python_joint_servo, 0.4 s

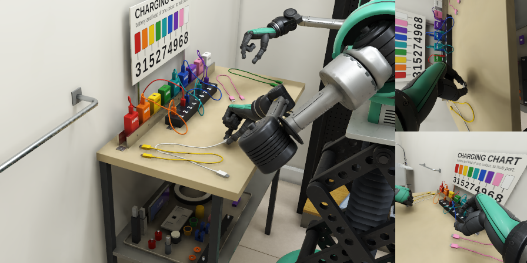R joints -3 62 2 96 126 -54 -46, 456 -304 163, 7 62 -78, 79 45 42, 14, tips 15 26 124, 15 67 125, 6 44 74, -10 41 66, -21 39 60. L joints 46 35 -89 118 -5 -75 33, 399 30 29, 43 39 -82, -67 74 0, 2, tips 15 -34 125, 16 -57 126, 7 -45 63, -10 -43 56, -22 -42 51. Torso joints 309. Base. Camera 17 1188 744, 33 -80 -50, -91 -40 4
right.servo_j([-0.049, 1.077, 0.033, 1.671, 2.195, -0.935, -0.806])
right.gripper.move(0.014)
right.move_thumb(0.015, 0.026, 0.124)
right.move_index(0.015, 0.067, 0.125)
right.move_middle(0.006, 0.044, 0.074)
right.move_ring(-0.010, 0.041, 0.066)
right.move_little(-0.021, 0.039, 0.060)
left.servo_j([0.809, 0.604, -1.547, 2.058, -0.092, -1.313, 0.574])
left.gripper.move(0.002)
left.move_thumb(0.015, -0.034, 0.125)
left.move_index(0.016, -0.057, 0.126)
left.move_middle(0.007, -0.045, 0.063)
left.move_ring(-0.010, -0.043, 0.056)
left.move_little(-0.022, -0.042, 0.051)
torso.move(0.309)
base.move(0.000, 0.000, 0.000)

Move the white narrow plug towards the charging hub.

right.servo_j([-0.049, 1.077, 0.033, 1.670, 2.195, -0.936, -0.806])
right.move_index(0.015, 0.068, 0.125)
right.move_little(-0.021, 0.039, 0.059)
left.servo_j([0.766, 0.309, -1.486, 1.831, -0.141, -1.604, 0.700])
left.gripper.move(0.000)
left.move_thumb(0.016, -0.043, 0.122)
left.move_index(0.017, -0.048, 0.124)
